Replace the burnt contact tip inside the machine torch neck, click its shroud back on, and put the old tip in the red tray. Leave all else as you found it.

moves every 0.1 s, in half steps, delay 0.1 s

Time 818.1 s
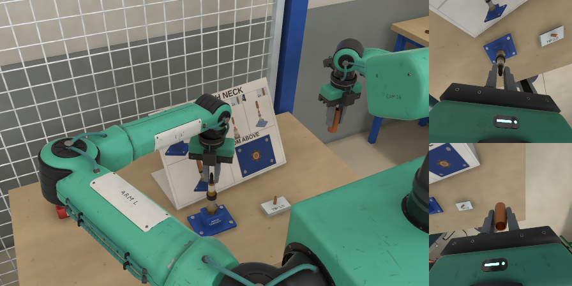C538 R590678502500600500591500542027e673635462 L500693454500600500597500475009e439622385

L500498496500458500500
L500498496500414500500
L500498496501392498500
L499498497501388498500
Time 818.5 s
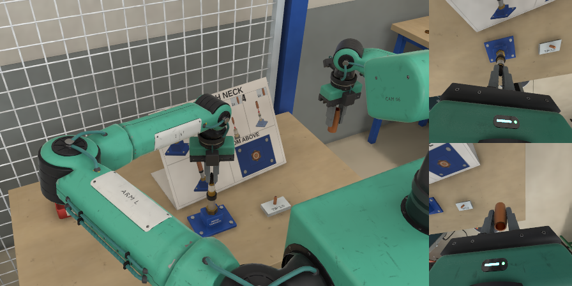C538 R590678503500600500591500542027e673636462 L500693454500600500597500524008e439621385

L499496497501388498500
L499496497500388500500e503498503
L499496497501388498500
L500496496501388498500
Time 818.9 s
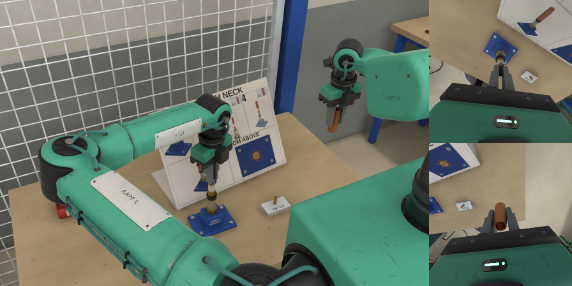C538 R590678503500600500591500542027e673635462 L500693454500600500549500587008e440621386

L500496496501388498500e505492504
L500496496500388500500
L500496496501388498500
L500496496501388498500
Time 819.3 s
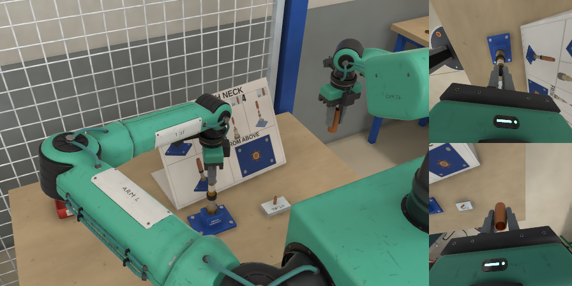C538 R590678503500600500591500542027e673635462 L500693454500600500471500596008e440619386

L500496496501390498500
L500496496500390500500
L500494496500388500500e505492504
L500494496503388499500
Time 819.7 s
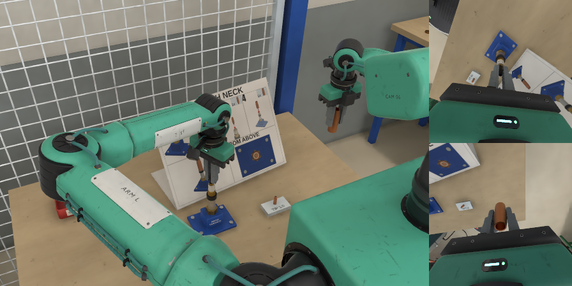C538 R590678503500600500591500542027e673635462 L500693455500600499411500545008e440619386

L500494496503388499500
L500494496500388500500
L500494496500388500500
L500494496500388500500e505494504
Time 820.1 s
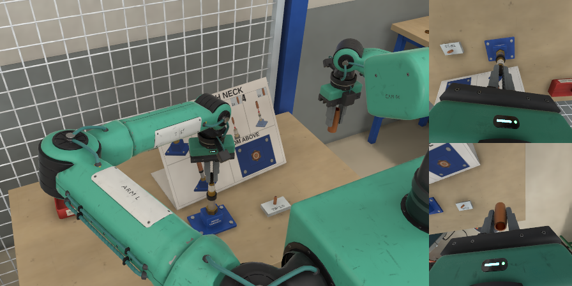C538 R590678503500600500591500542027e673635462 L500693455500600500406500466008e440618386

L500494496501388498500
L500494496500388500500
L500494496500388500500
L502494496500388500500e505492504
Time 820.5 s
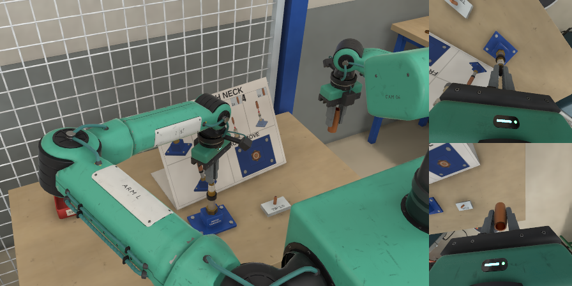C538 R590678503500600500591500542027e673635462 L500692455500600500459500409008e440617386

L502492496500388500500
L502492496500396500500
L502492496501434498500
hold
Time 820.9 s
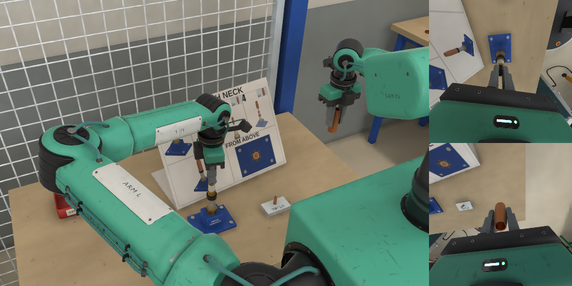C538 R590678503500600500591500542027e673635462 L500692454500600500526500404008e440616386

L502492496500496500500
hold
hold
L500498496500500500500
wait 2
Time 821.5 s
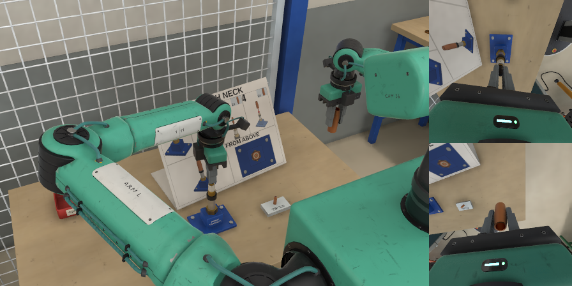C538 R590678502500600500591500542027e673635462 L500692454500600500529500404008e440616386

hold
L499498497500500500500
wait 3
L499498497500500500510
L500496496500502500500
L502494496502510501500
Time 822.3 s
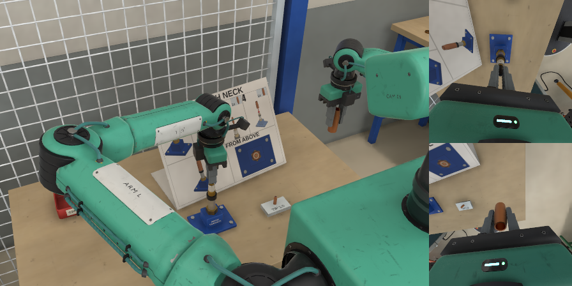C538 R590678502500600500591500542027e673635462 L500692454500600499529499404018e441616386

L499494497502548501500
L499496497500586500500
L499500497500608500500
L499500497500612500500
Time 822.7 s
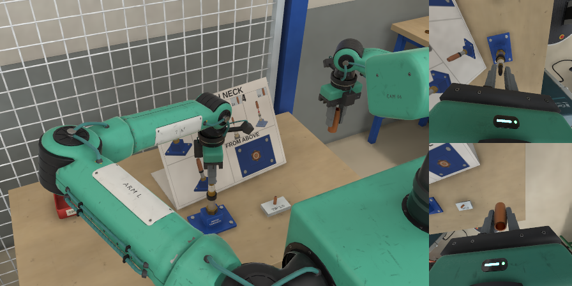C538 R590678502500600500591500542027e673635462 L500692454500600500487500401018e440617386

L500498496500612500500
L500498496500612500500e503502503
L499500497500612500500
L499498497500612500500
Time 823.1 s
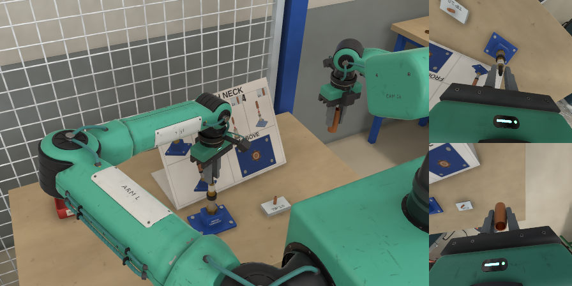C538 R590678502500600500591500542027e673635462 L500692454500600500419500441018e440617386

L499498497500610500500
L499500497502612501500
L499500497502612501500
L499498497500612500500e503504503
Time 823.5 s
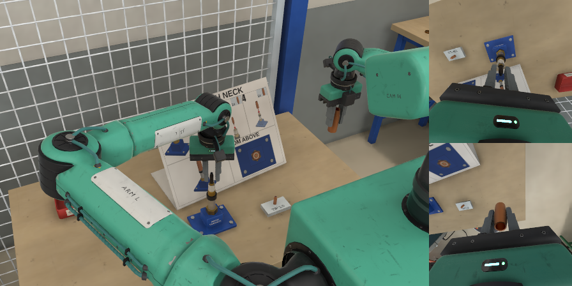C538 R590678502500600500591500542027e673635462 L500692454500600500402500518018e440619386

L499498497500612500500
L499498497500610500500
L500498496500612500500
L499498497500612500500e503504503
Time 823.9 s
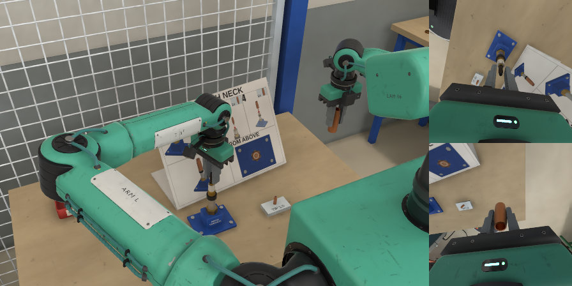C538 R590678502500600500591500542027e673635462 L500692455500600500445500584018e440620386

L499500497500612500500
L499500497502612501500
L500498496502612501500
L500498496500612500500
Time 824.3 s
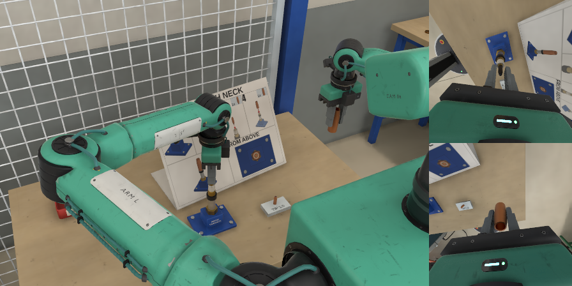C538 R590678502500600500591500542027e673635462 L500692455500600500523500597018e439621385

L499498497499612502500e503502503
L499500497499610502500
L499498497500610500500
L499500497500612500500
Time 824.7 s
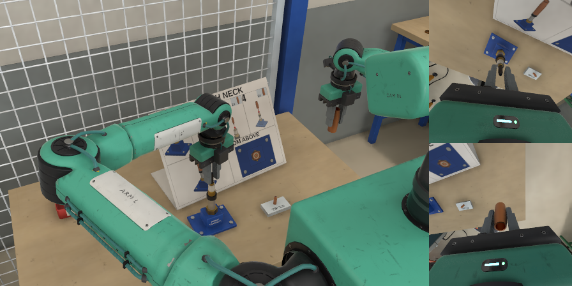C538 R590678502500600500591500542027e673635462 L500692454500600500586500551018e439622385

L499498497500612500500e503502503
L499498497500604500481
L499498497502566501500
L499500497502518501500
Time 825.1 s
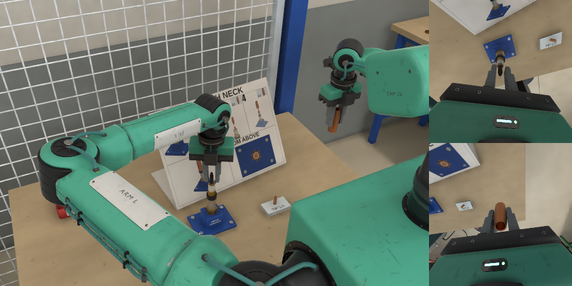C538 R590678502500600500591500542027e673635462 L500692455501600500597499478009e439622385

L500498496500460500500
L500498496500414500500
L500498496500392500500e505494504
L500498496500388500500
